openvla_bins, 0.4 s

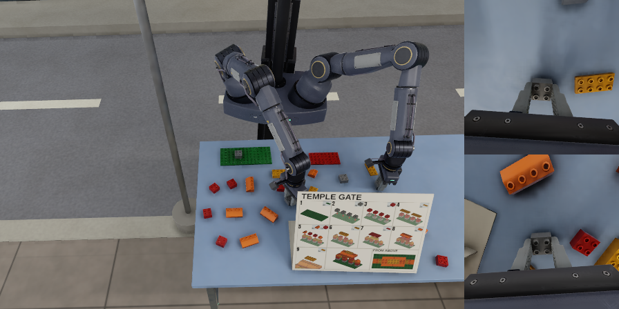R 228 175 1361, 2 64 77, -50 -66 56, 31. L 596 119 1397, 2 64 77, 6 -77 63, 30. Base. Camera 1185, -2 -64 -77

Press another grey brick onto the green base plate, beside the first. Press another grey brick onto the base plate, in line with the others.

80 106 118 130 148 151 0 84 102 118 128 127 127 0 128 128 128
